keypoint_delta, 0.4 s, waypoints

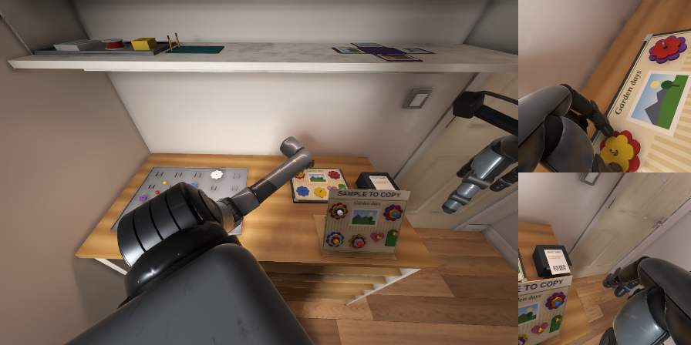R 360 235 197, 0 100 0, 81 0 59, 96, tips 17 -13 122, 29 106 123, 6 107 125, -18 107 121. L 196 591 612, 0 100 -1, -56 -1 -83, 17, tips 17 -23 123, 26 -70 125, 6 -44 75, -13 -40 67. Base. Head 54 44. Camera 624, 0 70 71, 100 0 0

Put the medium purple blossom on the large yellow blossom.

R500500500 L346480461514502497509499511t500500500i500500499m500500500r500500500 B500500500
